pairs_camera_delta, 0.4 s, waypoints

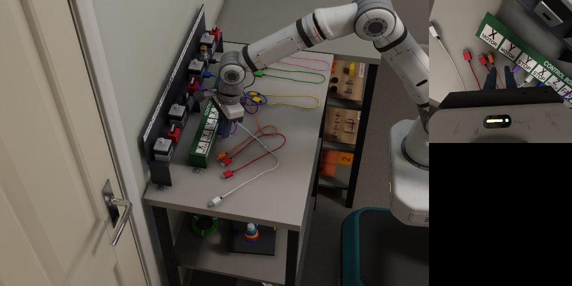R 25 -34 1717, -10 73 68, -42 -65 63, 18. Base. Camera 1314, -6 -68 -73

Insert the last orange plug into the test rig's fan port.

position x=-4 y=+25 z=-19 rotation rx=-0.6 ry=-9.2 rz=-10.2
